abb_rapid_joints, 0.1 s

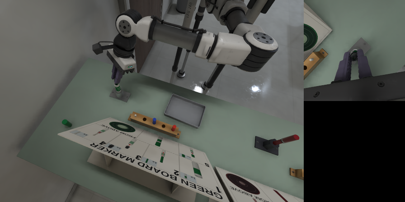R joints -36 99 84 113 -81 -79 123, 739 -202 134, 37 -16 -92, -39 -92 0, 14. Torso joints 629. Camera 974 95 644, -39 -22 -89, -52 86 2
MoveAbsJ [-35.7,98.9,83.8,113.1,-81.1,-78.5,123.1], vmax, fine, tool0;
g_MoveTo 14.0;
Set_torso [628.7];

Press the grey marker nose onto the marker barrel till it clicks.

MoveAbsJ [-35.2,98.4,84.5,112.4,-80.2,-78.1,123.3], vmax, fine, tool0;
g_MoveTo 0.3;
